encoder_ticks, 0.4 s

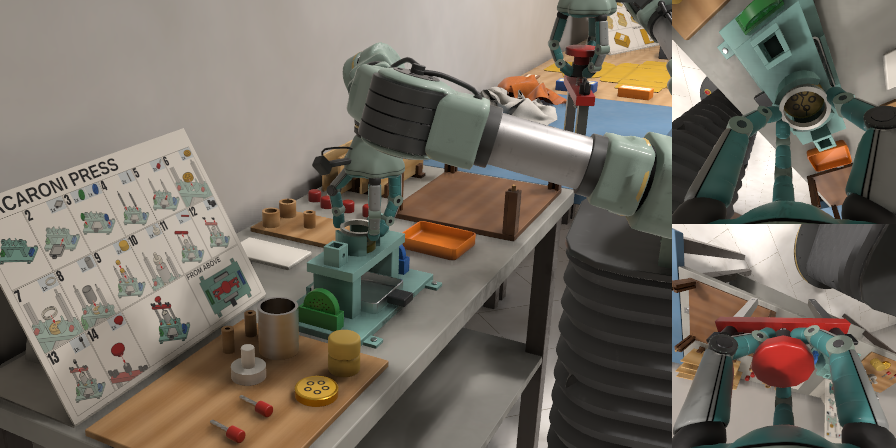R joints 133 62 -81 123 -107 152 114, 275 -297 337, 0 0 -100, 24 97 0, 20, tips 0 -19 146, 16 8 145, -16 8 145. L joints 105 18 -99 88 137 -103 -86, 520 49 135, 0 0 -100, 99 -13 0, 38, tips 0 59 146, 9 -6 149, -9 -7 149. Torso joints 276. Base. Camera 102 1189 620, 36 -86 -37, -92 -39 0
3562,2750,1130,3451,828,3781,3348,20,0,-19,146,16,8,145,-16,8,145,3241,2249,916,3049,3601,873,1065,38,0,59,146,9,-6,149,-9,-7,149,276,0,0,2048

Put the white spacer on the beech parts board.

3566,2747,1128,3447,827,3784,3345,35,1,17,121,-23,-19,104,22,-18,106,3269,2284,920,3037,3646,831,1040,23,0,41,145,4,3,145,-3,3,144,276,0,0,2048
